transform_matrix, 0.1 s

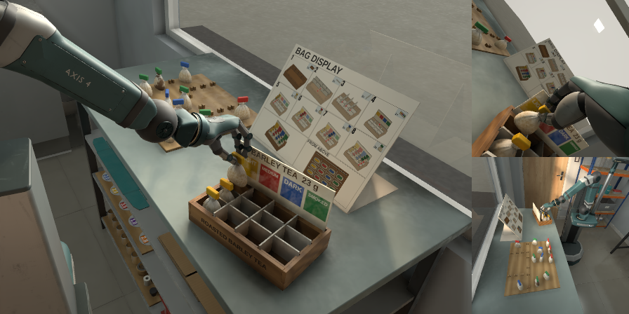R 171 -474 151, -4 -44 -90, 37 -84 39, 8, tips 15 34 124, 21 57 125, 4 58 125. Base. Camera -475 -173 642, 74 -34 -57, -39 -92 5
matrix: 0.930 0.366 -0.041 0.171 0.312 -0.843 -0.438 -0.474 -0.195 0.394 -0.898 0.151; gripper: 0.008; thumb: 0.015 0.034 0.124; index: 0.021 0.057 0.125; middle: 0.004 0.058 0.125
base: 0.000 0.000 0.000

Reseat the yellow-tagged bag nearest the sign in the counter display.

matrix: 0.910 0.409 -0.065 0.174 0.342 -0.831 -0.439 -0.474 -0.234 0.378 -0.896 0.141; gripper: 0.000; thumb: 0.016 0.044 0.122; index: 0.020 0.050 0.123; middle: 0.004 0.055 0.124
